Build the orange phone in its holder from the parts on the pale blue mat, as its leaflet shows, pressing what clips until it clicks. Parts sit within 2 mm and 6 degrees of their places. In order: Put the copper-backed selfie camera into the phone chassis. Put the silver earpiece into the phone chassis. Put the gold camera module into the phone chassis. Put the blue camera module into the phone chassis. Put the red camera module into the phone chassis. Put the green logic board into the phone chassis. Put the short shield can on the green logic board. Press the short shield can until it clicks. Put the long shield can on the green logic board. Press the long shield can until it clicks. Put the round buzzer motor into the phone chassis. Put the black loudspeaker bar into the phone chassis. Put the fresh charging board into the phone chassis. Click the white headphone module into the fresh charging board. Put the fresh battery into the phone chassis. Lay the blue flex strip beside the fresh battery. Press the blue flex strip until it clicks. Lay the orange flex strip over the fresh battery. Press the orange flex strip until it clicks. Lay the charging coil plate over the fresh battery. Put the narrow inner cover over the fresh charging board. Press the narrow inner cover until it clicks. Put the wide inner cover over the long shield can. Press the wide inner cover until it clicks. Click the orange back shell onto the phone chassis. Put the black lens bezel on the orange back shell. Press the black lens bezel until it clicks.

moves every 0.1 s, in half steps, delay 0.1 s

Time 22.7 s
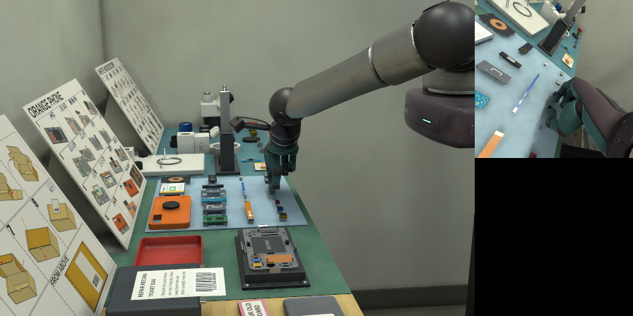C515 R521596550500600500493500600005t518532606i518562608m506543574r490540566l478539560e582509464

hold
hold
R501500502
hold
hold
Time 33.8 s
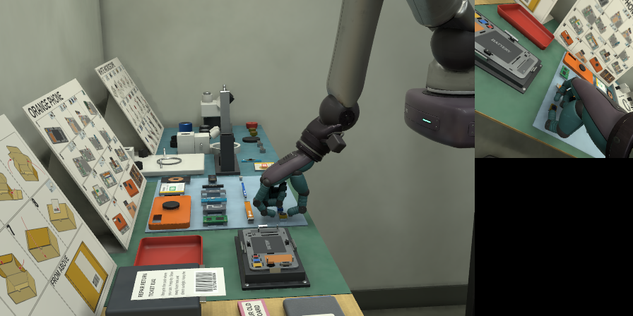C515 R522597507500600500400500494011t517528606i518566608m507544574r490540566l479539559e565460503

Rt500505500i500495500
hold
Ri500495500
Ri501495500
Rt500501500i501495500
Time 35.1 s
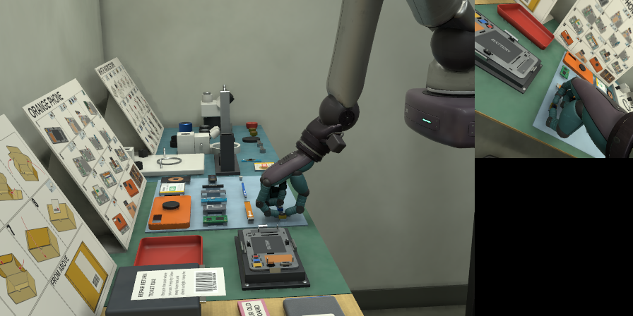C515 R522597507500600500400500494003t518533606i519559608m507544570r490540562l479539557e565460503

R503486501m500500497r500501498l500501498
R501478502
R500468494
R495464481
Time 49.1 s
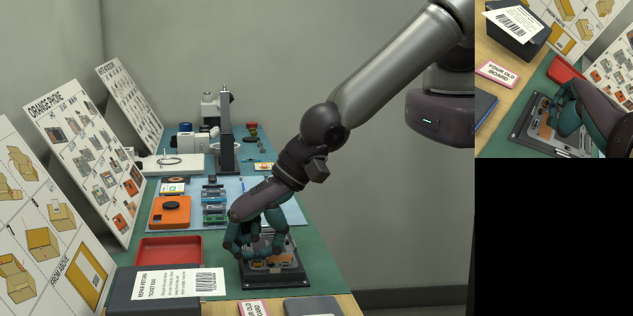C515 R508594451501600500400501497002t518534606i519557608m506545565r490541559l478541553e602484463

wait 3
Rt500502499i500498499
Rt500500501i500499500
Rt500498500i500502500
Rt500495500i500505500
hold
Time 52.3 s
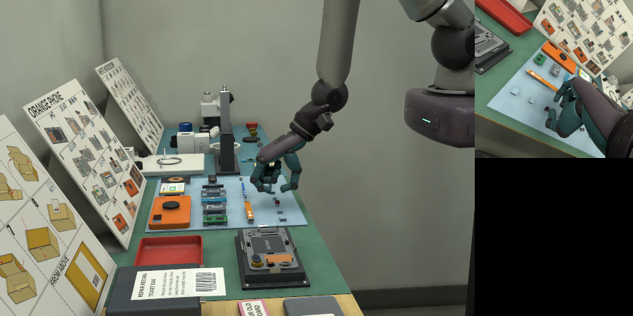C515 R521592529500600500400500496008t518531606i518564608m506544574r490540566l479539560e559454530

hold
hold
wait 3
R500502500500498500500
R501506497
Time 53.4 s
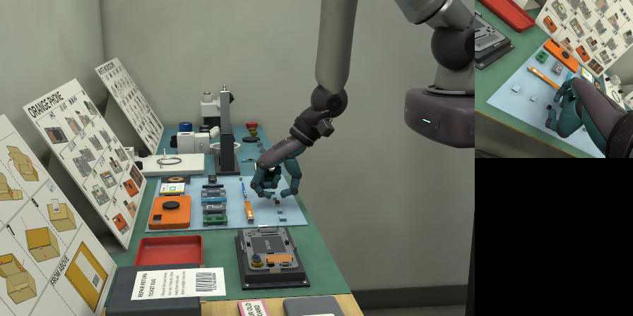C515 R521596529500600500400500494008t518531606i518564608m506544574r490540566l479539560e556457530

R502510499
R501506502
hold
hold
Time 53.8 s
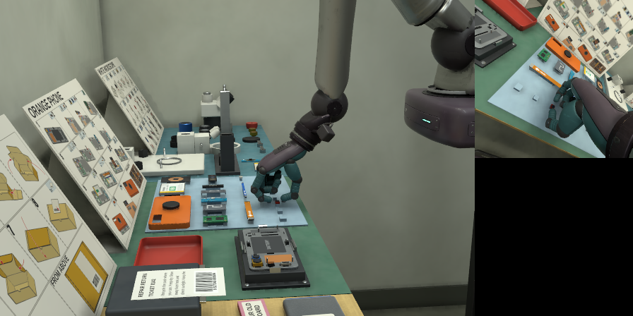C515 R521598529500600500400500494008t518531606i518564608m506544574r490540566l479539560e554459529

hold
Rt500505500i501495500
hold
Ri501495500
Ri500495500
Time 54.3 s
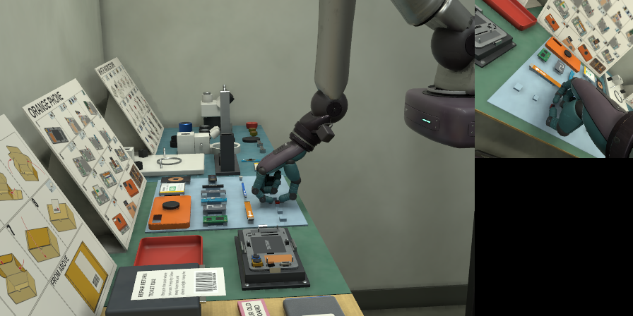C515 R521598529500600500400500494001t518535606i519559608m506544574r490540566l479539560e554459529

Ri500495500
Rt500496500i500495500
Rt500498499i500499499
Rt500502498i500498498m500500499r500500499l500500499
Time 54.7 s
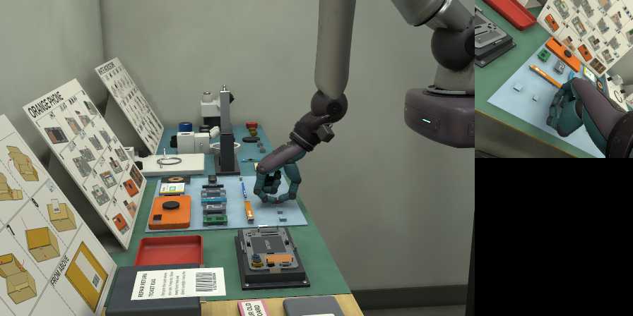C515 R521598529500600500400500494000t518534606i519555608m506544574r490540566l479539560e554459529

Rt500505498i501497497m500500497r500500497l500500497
Rl501500497
Ri501496498m500500497r500500497
Rm500500497r500500497l501500497
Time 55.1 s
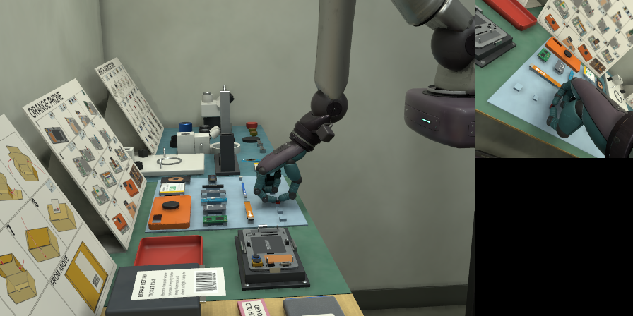C515 R521598529500600500400500494000t518535606i519555607m506544571r491540563l479539557e554459529

Rm500500497
Rm500500497r500500497
Rm500500497l500501498
R503496501
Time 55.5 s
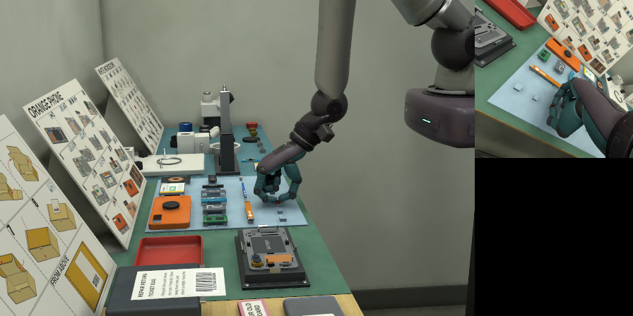C515 R521598529500600500400500494000t518535606i519555608m506544568r491540560l480539554e554459529

R503490501m500500497r499501499
R503482501
R500474496m500501499r499501499l500501499
R498466488
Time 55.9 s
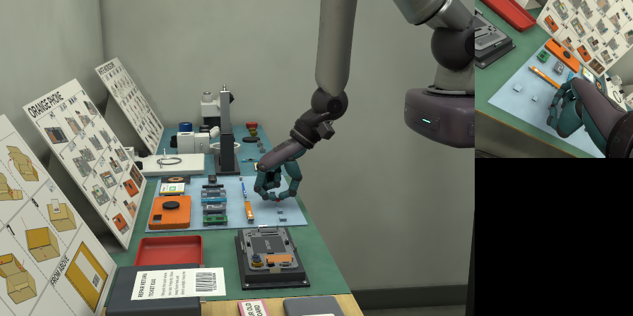C515 R521596529500600500400500494000t518535606i519555608m506544565r490540559l479540553e555457529

R496464472
R493464452r500502499
R489470425
R482476400
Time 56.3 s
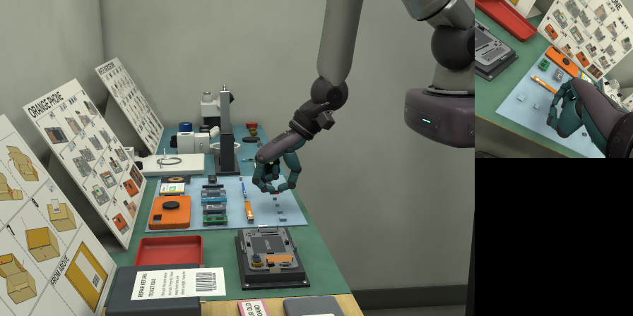C515 R520590522500600500400500494000t517535606i519555608m506545565r490542558l479541552e561452526

R479486378
R477492362
R476498353
R474498350
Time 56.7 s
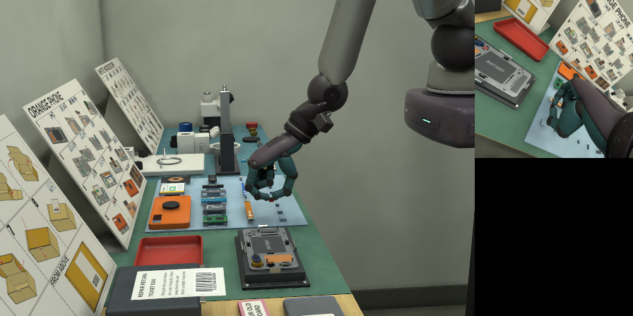C515 R516588501500600500400500494000t517535606i519555608m506545565r490543557l479541552e569452510

R474498350
R475498351
R477502363
R480506377
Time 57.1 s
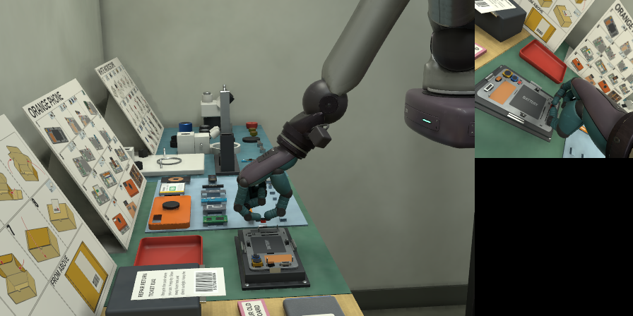C515 R511588474501600500400501494000t517535606i519555608m506545565r490543557l479541552e583460486

R485508401
R489510425
R493510453
R495510476
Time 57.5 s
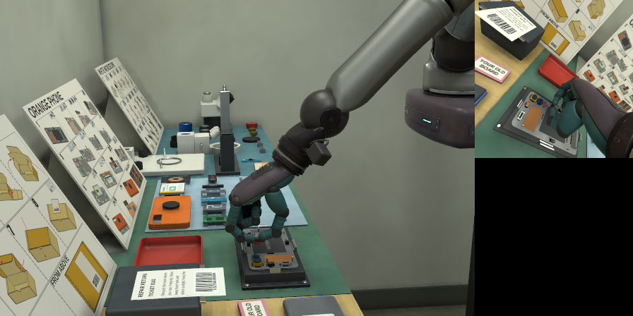C515 R508590457500600500400500494000t517535606i519555608m506545565r490543557l479541552e598476468

hold
R500502500
hold
hold
hold
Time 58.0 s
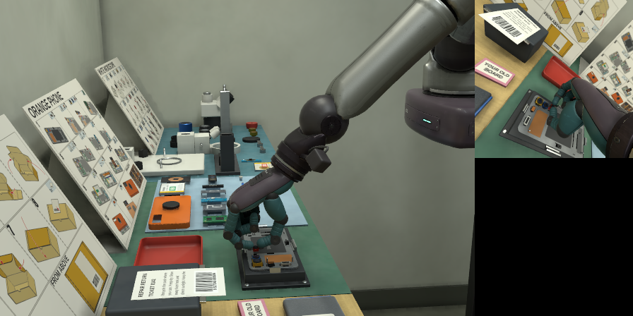C515 R507591454500600500400500494000t517535606i519555608m506545565r490543557l479541552e600479466

hold
R501502504493502498500
R501504504488506496500
R500506506483508494500
R500508504481508494500
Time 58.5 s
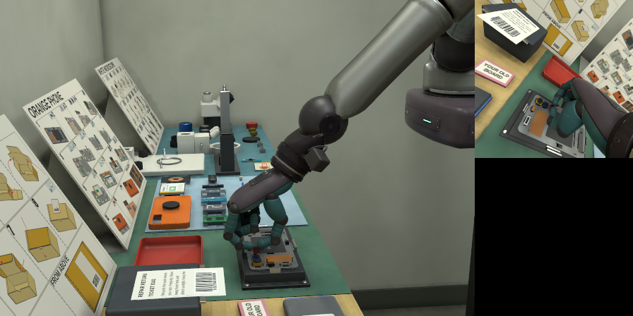C515 R507592455501600497400501495000t517535606i519555608m506545565r490543557l479541552e597477468

R501508504486506497500
R501508504491504499500
R503506501
R503504501
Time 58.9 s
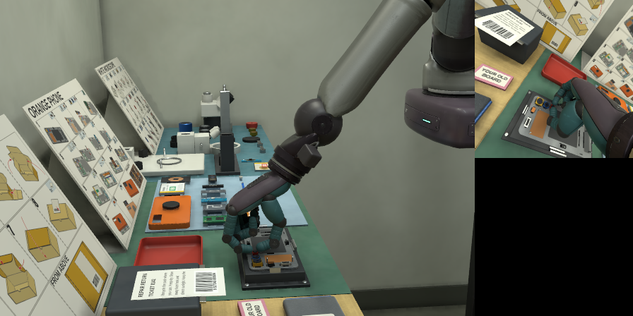C515 R507593455503599488400503499000t517535606i519555608m506545565r490543557l479541552e588473474

hold
hold
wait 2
Rt501504498i500497499
hold
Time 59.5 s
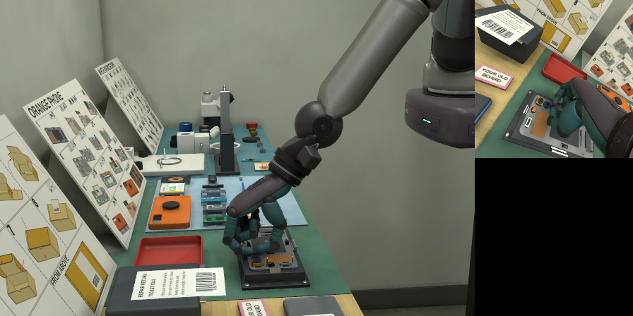C515 R507594454503599488400503500000t517535606i519555608m506545565r490543557l479541552e587472474

hold
Rt501502499i501498499
Rt499500500i501500500
Rt500497500i500502499
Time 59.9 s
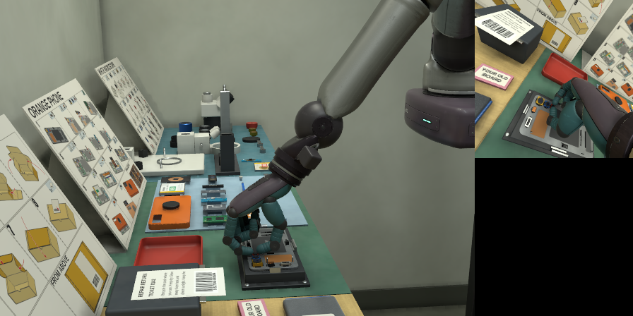C515 R507594455503599488400503500000t518535606i519555608m506545565r490543557l479541552e587473474

Rt499495500i499504499
Rt500496500i499507500m500500501r500499501l500500501
Rt500499501m500499505r500498504l500499502
Rm500500506r500499504l501497503
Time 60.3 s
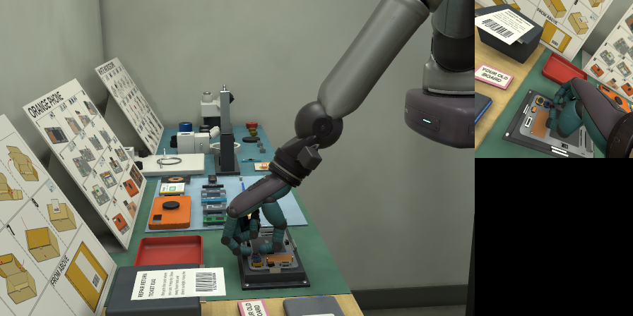C515 R507594454503599488400503500006t517531606i519559607m506545565r490542557l479541552e587473474

Rm500500506l500499505
Ri499500500m500500505r500500502
R501494502r500500502
R503490508500498500500r500500502l500500502
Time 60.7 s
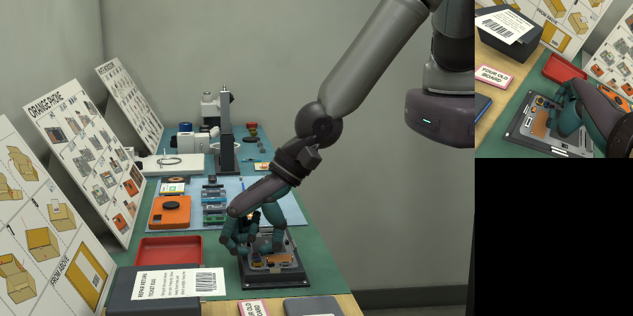C515 R507594454503599488400503500007t517531607i518562608m506544572r490541562l478539557e587473474

R504482516500492500500r500500502
R505480532500482500500r500500502l501500501
R508478550501470502500r500500502l501500501
R513480564501460502500e386436653
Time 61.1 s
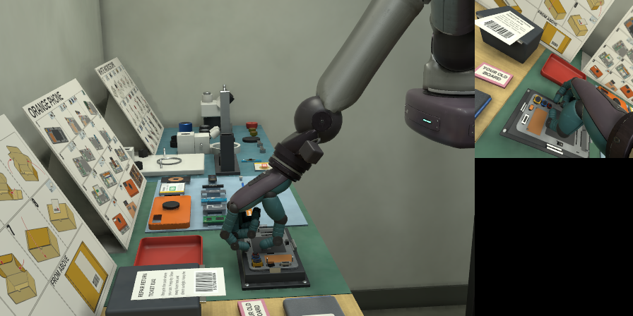C515 R508592457504599488400503495006t517531607i518562608m507544574r490541564l478539559e582468480

R515482569500454504500r500499501e389454669
R515486571498450505500e402472673
R518492577498448505500
R518494585497442503500
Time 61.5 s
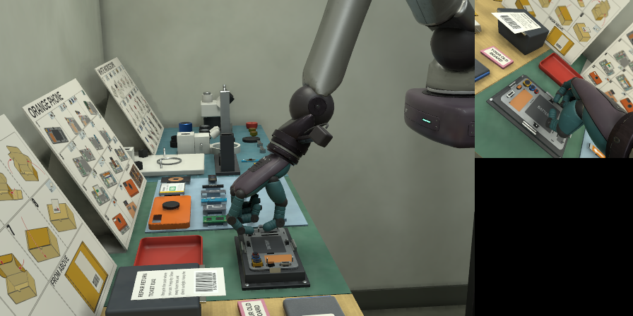C515 R510590467505599490404502473006t517531607i518562608m507544574r490540566l479539560e563458508

R521498592499438503500
R514498595500436504500
R509500593500434504500
R494500588500430504500
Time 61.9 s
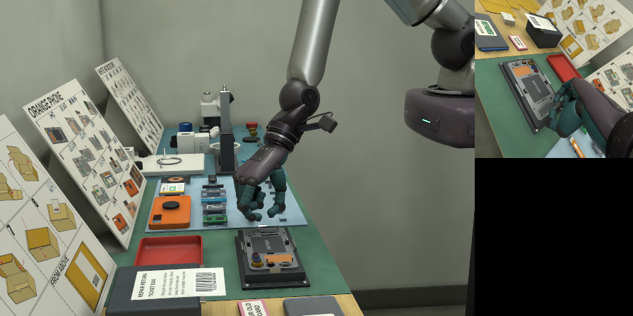C515 R513589484505600492422499437006t517531607i518562608m507544574r490540566l479539560e552460542

R470500581502424506500
R442498573503422508500e502670713
R417500558503422509500e496680646
R409504542503426508500e485660574
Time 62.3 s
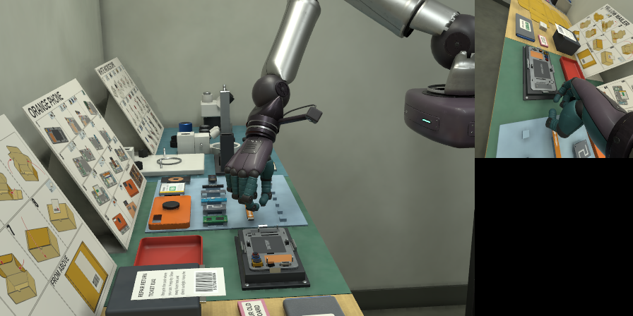C515 R511589496505600495452498412006t517531607i518562608m507544574r490540566l479539560e550479582

R414512527502436506500e472632517
R430518517503450503500e469598486
R450522510503464503500e474564475
R470520507503478501500
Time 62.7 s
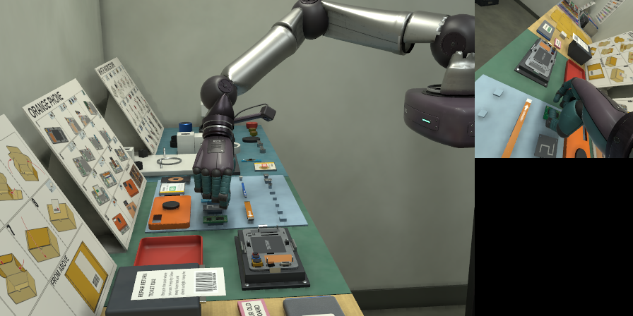C515 R493591504501600499497499400006t517531607i518562608m507544574r490540566l479539560e546504591

R488516502
R496512501
hold
hold
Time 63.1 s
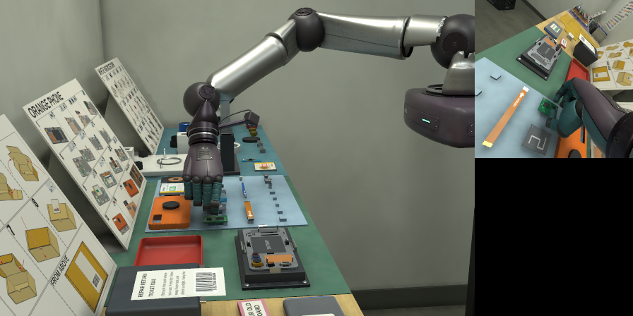C515 R489594505501600500506500400006t517531607i518562608m507544574r490540566l479539560e544509588

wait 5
R502498499
hold
hold
R502500499t499490501i499510500
hold
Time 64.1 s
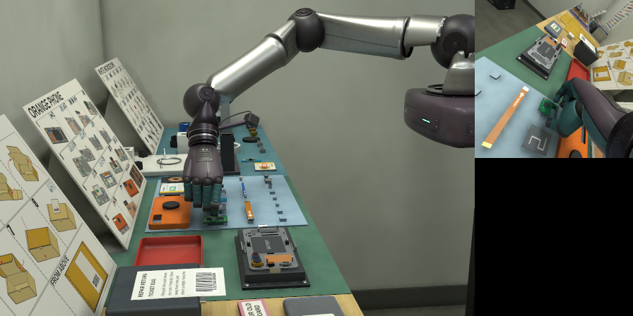C515 R489594505501600500506500400006t517531607i518562608m507544574r490540566l479539560e544510588

hold
Rt500497499
hold
hold
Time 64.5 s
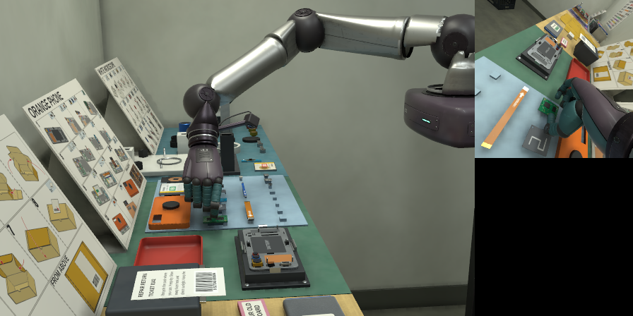C515 R489595505501600500506500400021t517522607i517572608m506544574r490540566l479539560e544510588

R502500499
R504502499
hold
R504504500499500503500
R503504501
R503506501
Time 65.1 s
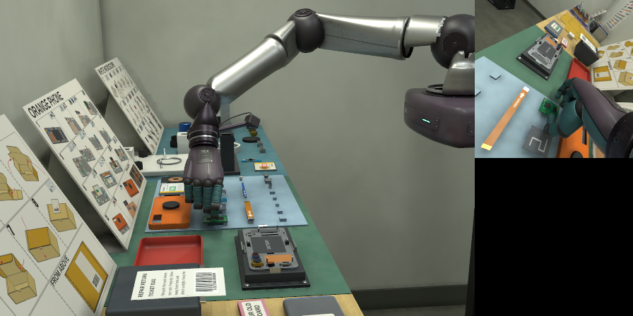C515 R489595504500600500506500400021t517521607i517572608m506544574r490540566l479539560e544510588

R502508499
R502510499
R503510501
R501508502
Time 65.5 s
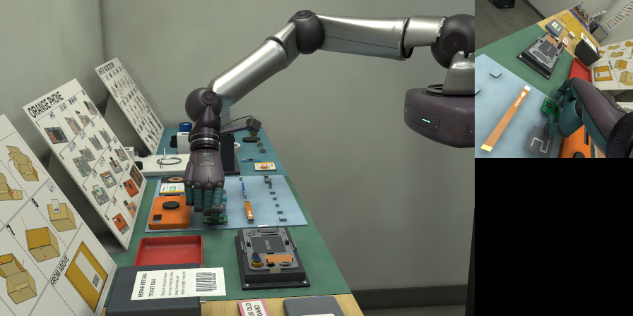C515 R490597504500600499506500400021t517521607i517572608m506544574r490540566l479539560e544511588

hold
R502502499
hold
hold
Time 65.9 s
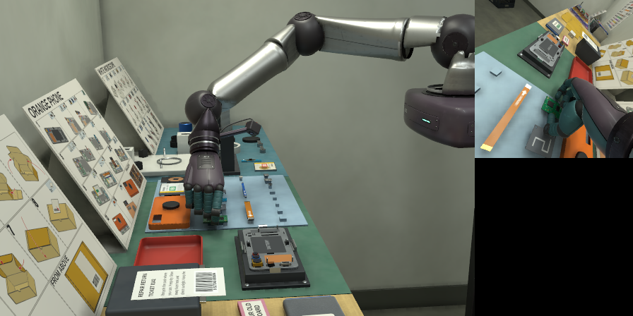C515 R489598504500600499506500400021t517521607i517572608m506544574r490540566l479539560e543512588

hold
hold
Rt500505500i500495500
hold
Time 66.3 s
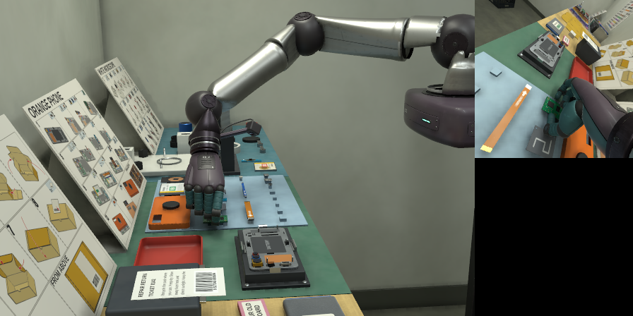C515 R490598504500600500506500400021t517521607i517572608m506544574r490540566l479539560e543512588

Ri500495500
Ri501495500
Rt500499499i500498499l500500499
Rt500500499i500498499m500500498r500501498l500500498
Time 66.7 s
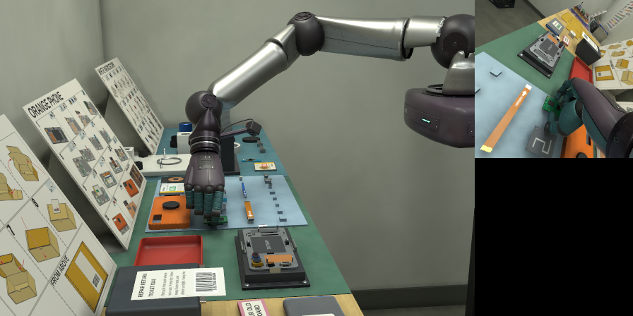C515 R490598504500600499506500400016t517525607i517568608m506544574r490540566l479539560e543512588

Rt500503499i500497499m500500497r500500497l500500497
Rm500500497r500500497
Rm500500497r500500497l500500498
R501498502t500502499m500500497l500501498
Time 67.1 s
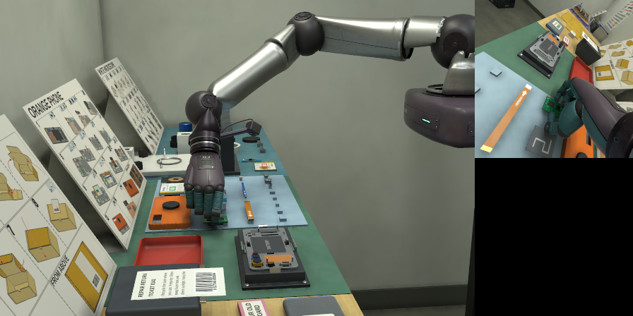C515 R490598504500600499506500400016t517525607i517567608m507544571r490540563l479539557e543512588

R500494500r500501498
R502488499
R502480499
R509470501
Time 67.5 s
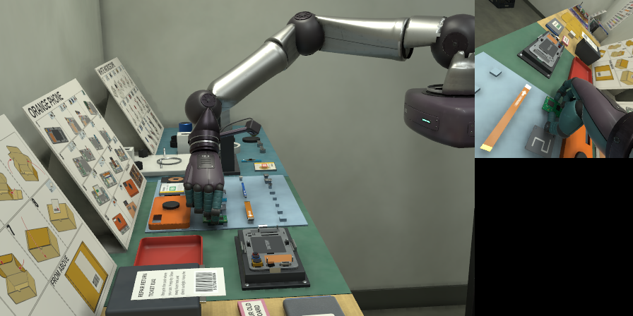C515 R489597504500600499506500400016t517525607i517567609m507544568r490541561l478540555e544511588

R516464503
R536462506
R554464508
R575472507e530462534
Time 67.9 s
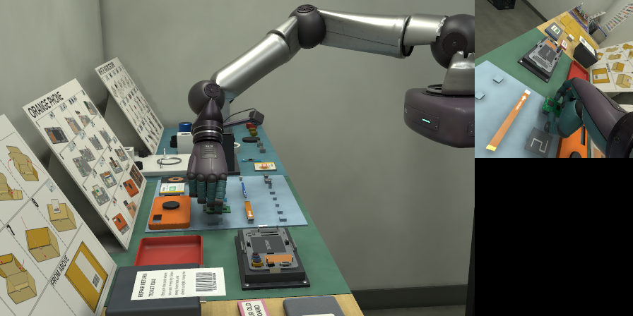C515 R492592505499600499506500400016t517525607i517567609m507544568r490541561l478540555e545507589

R589480499e531460533
R593490481e522464520
R587494459e504468494
R567498428
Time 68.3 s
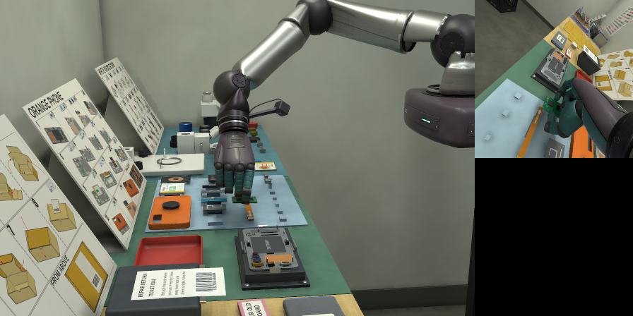C515 R506588504499600500506500400016t517525607i517567609m507544568r490541561l478540555e550499595

R550498403
R530498380
R516498364
R508500359
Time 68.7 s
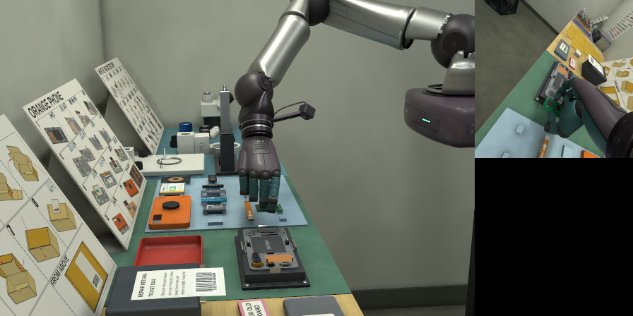C515 R516588489500600500506500400016t517525607i517567609m507544568r490541561l478540555e545494586

R506500359
R507504374e464506385
R507506391e473514403
R506510417
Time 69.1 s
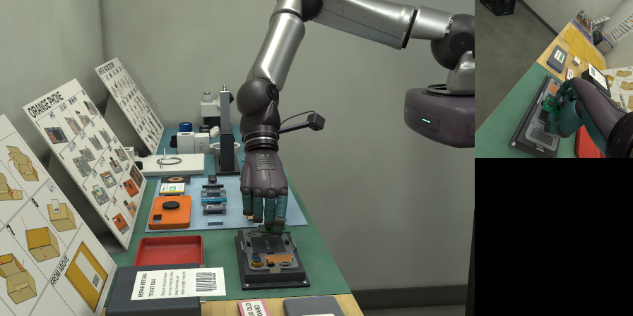C515 R517588464500600500506500400016t517525607i517567609m507544568r490541561l478540555e537492564

R504510441
R502510465
R500508483
hold
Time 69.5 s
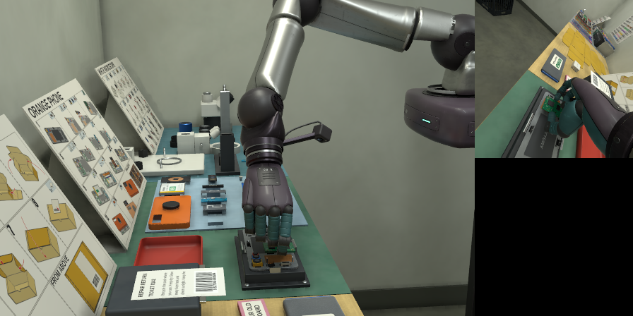C515 R517591451500600500506500400016t517525607i517567609m507544568r490541561l478540555e534495552

hold
hold
Ri501496498
hold
hold
